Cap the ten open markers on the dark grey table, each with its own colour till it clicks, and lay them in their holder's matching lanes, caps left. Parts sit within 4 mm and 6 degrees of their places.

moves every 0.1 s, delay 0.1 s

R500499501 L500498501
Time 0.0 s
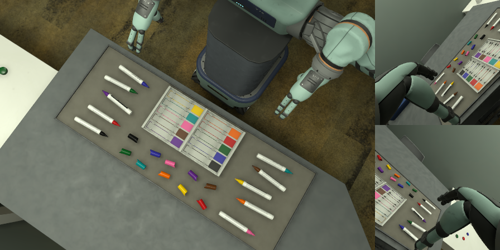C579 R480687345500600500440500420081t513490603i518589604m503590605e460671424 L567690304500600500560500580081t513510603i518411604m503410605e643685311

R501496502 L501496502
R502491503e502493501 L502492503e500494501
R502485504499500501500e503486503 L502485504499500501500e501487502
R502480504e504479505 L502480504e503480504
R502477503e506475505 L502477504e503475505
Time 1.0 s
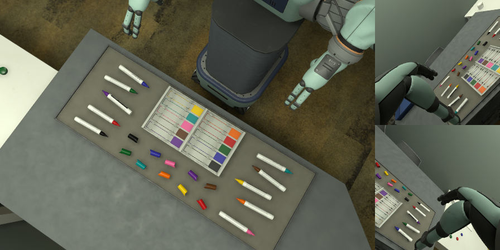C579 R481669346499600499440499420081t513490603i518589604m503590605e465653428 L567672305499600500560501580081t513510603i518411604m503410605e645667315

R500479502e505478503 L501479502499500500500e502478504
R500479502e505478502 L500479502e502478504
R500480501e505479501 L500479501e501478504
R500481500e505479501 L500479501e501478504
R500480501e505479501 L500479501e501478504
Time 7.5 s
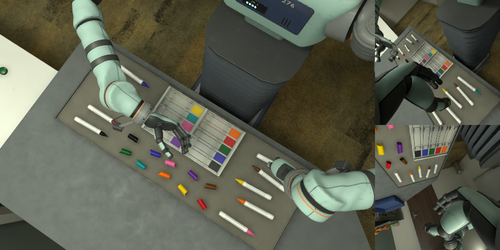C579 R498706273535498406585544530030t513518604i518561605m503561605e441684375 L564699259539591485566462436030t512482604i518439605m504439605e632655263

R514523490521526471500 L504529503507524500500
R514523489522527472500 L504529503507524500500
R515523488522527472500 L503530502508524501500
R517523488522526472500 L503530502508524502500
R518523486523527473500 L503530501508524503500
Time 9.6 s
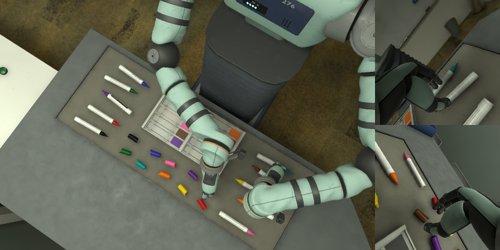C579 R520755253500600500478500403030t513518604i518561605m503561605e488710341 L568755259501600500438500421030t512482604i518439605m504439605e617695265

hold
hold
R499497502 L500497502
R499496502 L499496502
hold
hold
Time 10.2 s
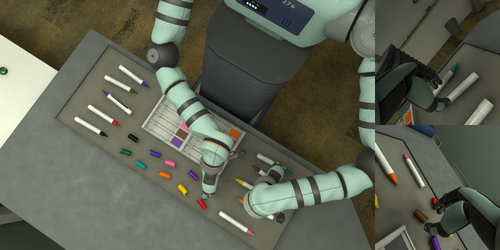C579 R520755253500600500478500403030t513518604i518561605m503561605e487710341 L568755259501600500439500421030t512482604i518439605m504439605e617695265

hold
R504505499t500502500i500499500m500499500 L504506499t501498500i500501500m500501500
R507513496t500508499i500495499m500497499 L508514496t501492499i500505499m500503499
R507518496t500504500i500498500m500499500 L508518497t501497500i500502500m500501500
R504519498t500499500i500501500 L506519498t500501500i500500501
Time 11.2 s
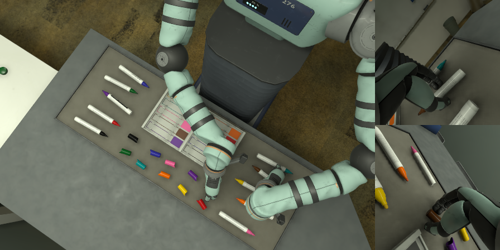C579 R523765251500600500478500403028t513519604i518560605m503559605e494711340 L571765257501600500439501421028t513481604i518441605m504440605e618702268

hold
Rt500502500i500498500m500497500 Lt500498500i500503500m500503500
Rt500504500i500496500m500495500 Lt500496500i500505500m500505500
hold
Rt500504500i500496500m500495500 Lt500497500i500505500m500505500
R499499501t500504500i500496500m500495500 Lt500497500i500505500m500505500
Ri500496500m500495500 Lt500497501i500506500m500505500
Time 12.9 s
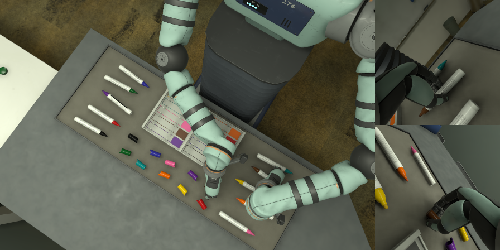C579 R523764251500600500478500403012t513526604i518550605m503550605e493711340 L571764257501600500439500421011t513473604i518450606m503450605e618701267

R491467505496504489500e476499508 L478463506493487502500
R484464508492508477500e466505519 L466466509487474506500
R478464509489510466500 L458473511481463509500
R474467510488511460500 L452481513478458513500
R471470511489512457500 L450488513477457517500e498518507
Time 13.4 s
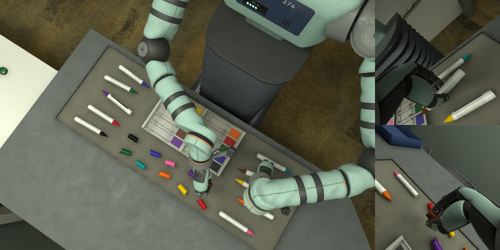C579 R517748253531594487467498406011t513526604i517550605m503549605e479714349 L557749260496598479472479407011t513474604i519451606m503450605e618694265

R469472511491511456500 L449493512477459521500e493526510
R468475511492509455500 L448497512476463524500e487530513
R467478511493507454500 L448500511476468528500e483537519
R466480510494506454500 L448503511477473531500e481543528
R468485509495504457500 L448506511478479534500
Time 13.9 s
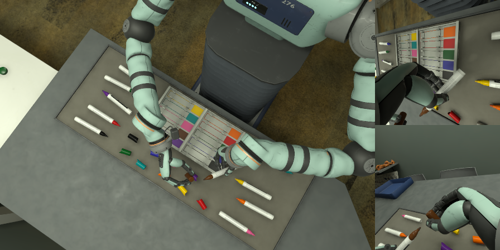C579 R503732258585539464455517412011t513526604i517550605m503549605e468722368 L529745264493576435552447433011t513474604i519451606m503450605e613707271

R472490507495502463500 L450508510478484536500
R484497504496501476500 L457511508480488535500
R495503500498500489500 L465512507484493532500
R500503499500500496500 L476510505489499522500
L487509503494502510500
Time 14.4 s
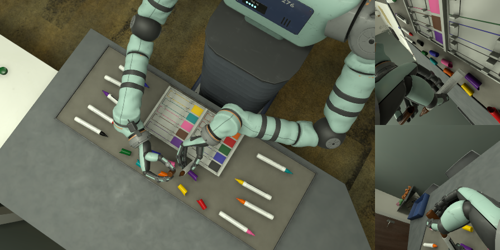C579 R491727261591487461466532412011t513526604i517550605m503549605e474728371 L503750267480540411592477469011t513474605i519451606m503450605e604729291

L495505501497502504500
Rt500512497m501495498
hold
hold
hold
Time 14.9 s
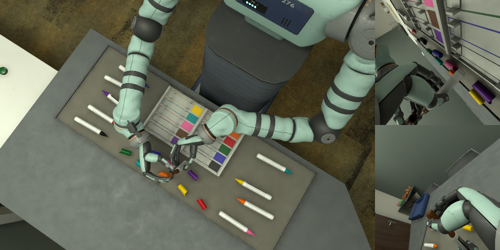C579 R491728261591487460466533412011t513526604i517550605m504549605e474728371 L499752268475533409594484468011t513474605i519451606m503450605e604731293

hold
R502499500 L501499500
L502499500
Li498510496m501506497
hold
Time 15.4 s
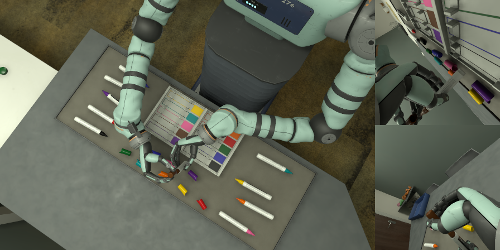C579 R491728260591487460466533412011t513526604i517550605m504549605e474728371 L499752268475533409594484468011t513474605i519451606m503450605e604731293

hold
R502503499498500502500 L501502501
R504509497497500503500 L502504502
R505513500498500502500 L502504503
R505513504 L502503502
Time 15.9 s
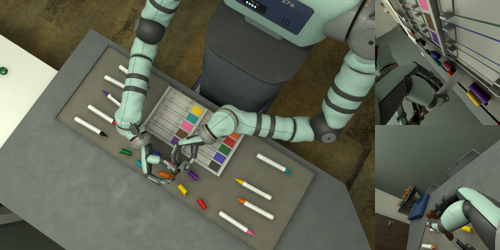C579 R492731259591488461466530411011t513526604i517550605m504549605e476728370 L500754268475533409594484468011t513474605i517451606m504451605e604731294

R505513506
R505514506
R504512505
R503509504
R502504502
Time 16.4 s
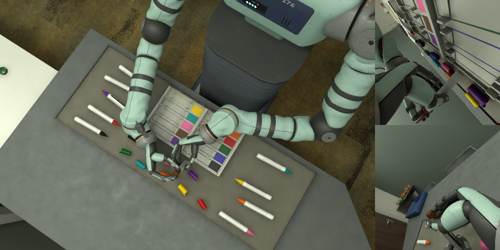C579 R494738262591488461466529411011t513526604i517550605m504549605e480731371 L500754268475533409594484468011t513474605i517451606m504451605e605731294

R501500501
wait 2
R501499501t500506498i500497499m500497499
Rt500501500i500499500m500499500
R501500501t500499500i500501500m500501500
R501499501500499501500t500499500i500502500m500502500
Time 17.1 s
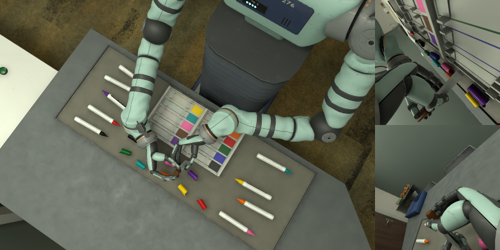C579 R495740262591488461466529411013t513525604i517551605m504550606e481732371 L500754268475533409594484468011t512474605i517451606m504451605e605731294

R499493499504497504500t500498500i500503500m500503500
R497487497508496507500t500497500i500503500m500503500
R496484495510495508500t500493500i500507500m500509500 L500499501
R496484493510494509500t500495500
R496490491507496507500i500505501 L501499501
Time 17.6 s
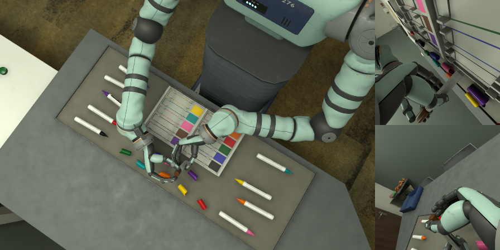C579 R494737261593497464467534412019t513522605i517554605m504553606e473726369 L500755268475533409594484468011t512474605i517451605m504451605e605732294

R496498490505498505500
R498502491i501501500
R500504495
R501506499
R502507502i500501500
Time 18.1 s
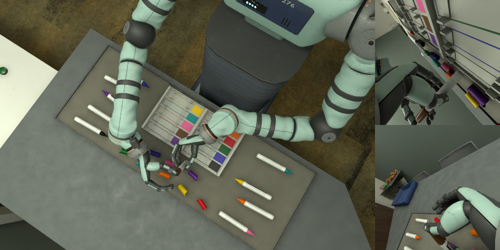C579 R492736256595509470469540414030t513518605i518560606m504561606e470720363 L500755268475533409594484468011t512474605i517451605m504451605e605732294

R503509504500500500500
R504511504
R503510503t494501500
R503508503
Rt486502500
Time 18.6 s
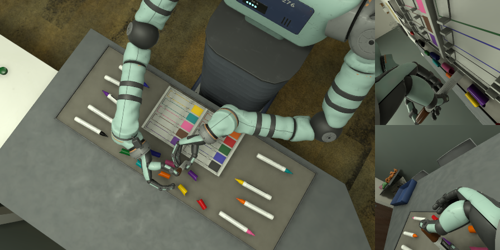C579 R493740257595509470469541414031t523517605i518561605m504561606e472721363 L500754268475533409594484468011t512474605i517451605m504451605e605732294

Rt484503499
Rt482504499 Lt501486496i501508497m500504499
Rt480504499
Rt479505499
Rt477505498
R501501501t476506498
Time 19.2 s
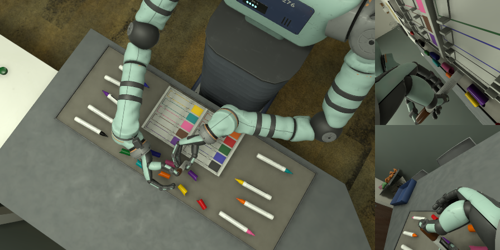C579 R493741257595508470469541414032t524516605i518561605m504561606e472721363 L500754268475533409594484468011t513475605i518452605m504452605e605732294

R497489497t477505498
R493476494499500502500t476506497
R490475500498500504500t479506496
R487478509496499509500t494502499 L501498501501500500500
R483483519490497519500t509497502 L501493502504502501500
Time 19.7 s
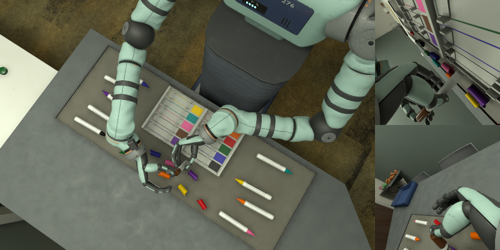C579 R490733255595511470468540414026t500521602i518561605m504561606e468718362 L500755268475533409594484468011t512474605i518451605m504451606e605732294

R480487526484493528500t515496503 L500488504510503502500
R479491528482488533500 L497482508522504503500e500486481
R479495529481484536500 L494478514533503503500e496482477
R481499529482479538500 L491481519544498499500e484482480
R482501529483474538500 L488486523550493492500e472482485
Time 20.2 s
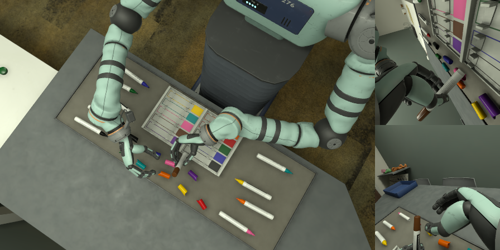C579 R480729267585546475470503405029t511519604i518561605m504561606e459717374 L499750271469553421592496462011t512474605i518451605m504451606e605727287

R482503529483469537500 L485491526546486484500e456482493
R483505530483465536500 L484495528536481477500e445482501
R484506531484461535500 L484500529523474476500e443480506
R484507531485459533500 L485503529512468479500e448479510
R485509530487457529500 L488506528503461489500t502486496m500506497e460491519
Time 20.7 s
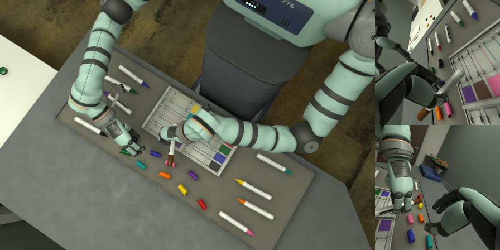C579 R467734285539591488544470415030t512518605i518561605m504561606e453713379 L491748288509598481599490493011t512474605i518451605m504451606e581717285

R486510530489456525500 L491509527497455500500
R485511530492456521500 L494512522497452510500
R485512529494456518500 L497513516499454516500e496516525
R485514529498456514500 L500512509499466517500e503511513
R485514528501457510500 L501508504499480514500e506509508
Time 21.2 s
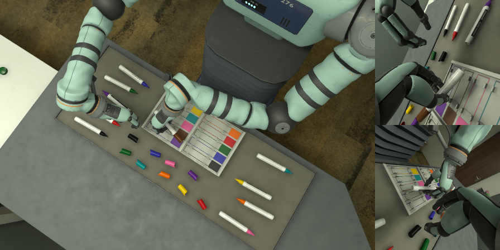C579 R458740300507599486596490474030t512518605i518561605m504561606e449707379 L487753301518598497578488561011t513475605i518451605m503452605e569720299

R484516526504458507500 L502504501499491508500
R485517525506458506500
R488517522507459505500e498484482
R490516518508463504500e498481481 L501498501
R494513511506474502500e500486484
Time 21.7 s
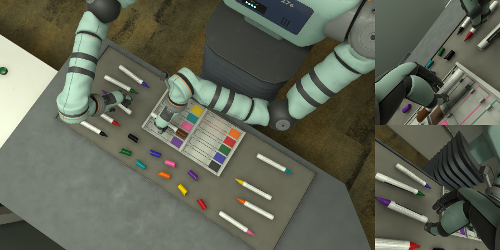C579 R448751316500600493581504558030t512518605i518561605m504561606e448700373 L486757302502600498560500580011t513475605i518451605m503452605e571723301

R498508505504486500500e503492488
R500503502502494500500
hold
R502498501
hold
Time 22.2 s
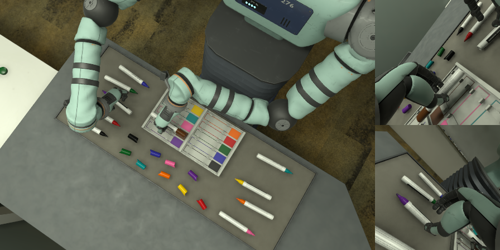C579 R446755319500600500563500578030t512518605i518561605m504561606e448696368 L486756302502600498560500580011t513475605i518451605m503452605e571723301

L501499500
L502504500500499500500
L503509500500499499500
L503512501499499499500
L502512501499499499500
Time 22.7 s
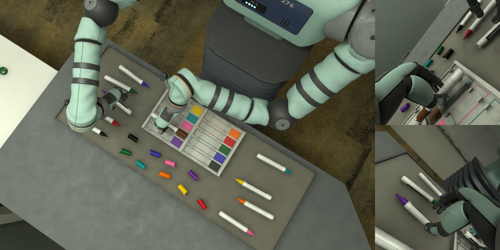C579 R446755319500600500563500578030t512518605i518561605m504561606e448696368 L486759302503600498559500581011t513475605i518451605m503452605e571723302

L502509501500499500500
L502505500
hold
hold
Lt501489497i499506498m500504498
